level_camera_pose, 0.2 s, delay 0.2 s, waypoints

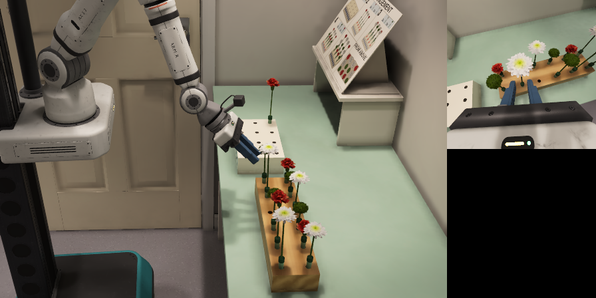R 94 762 1187, 71 69 -12, -16 -1 -99, 24. Base. Camera 1750, 1 53 85, 100 -2 0
R523690547571569488484499401024 B500500500

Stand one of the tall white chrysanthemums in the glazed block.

R529696546
